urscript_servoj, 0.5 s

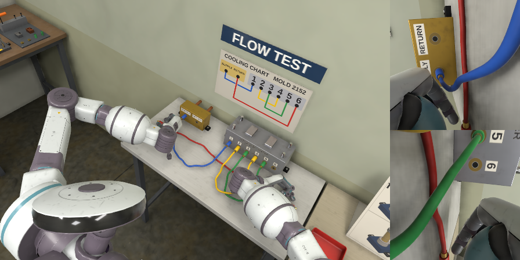R joints 138 50 -113 115 28 -104 45, 769 -376 30, 3 -87 -49, 100 -1 6, 12, tips 22 35 153, 23 81 155, 8 54 93. L joints 130 50 -104 120 21 -102 37, 772 312 30, 21 85 -48, -98 20 -7, 13, tips 21 -35 153, 23 -81 154, 9 -54 93. Torso joints 286. Base. Camera 25 -362 1080, 57 37 -74, 60 -80 7
servoj([2.4124, 0.8739, -1.9794, 2.0147, 0.4876, -1.8142, 0.7818]) # right
rq_move(229) # right
set_thumb([0.022, 0.035, 0.153]) # right
set_index([0.023, 0.081, 0.155]) # right
set_middle([0.008, 0.054, 0.093]) # right
servoj([2.2718, 0.8680, -1.8077, 2.0964, 0.3615, -1.7773, 0.6522]) # left
rq_move(228) # left
set_thumb([0.021, -0.035, 0.153]) # left
set_index([0.023, -0.081, 0.154]) # left
set_middle([0.009, -0.054, 0.093]) # left
set_torso([0.286])
set_base([0.000, 0.000, 0.0000])

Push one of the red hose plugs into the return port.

servoj([2.3941, 0.8667, -1.9995, 2.0061, 0.4721, -1.8030, 0.8070]) # right
rq_move(228) # right
set_middle([0.008, 0.054, 0.092]) # right
servoj([2.2518, 0.8617, -1.8258, 2.0863, 0.3410, -1.7716, 0.6746]) # left
set_thumb([0.021, -0.034, 0.153]) # left
set_middle([0.009, -0.055, 0.093]) # left
set_torso([0.287])
set_base([0.000, 0.000, -0.0001])
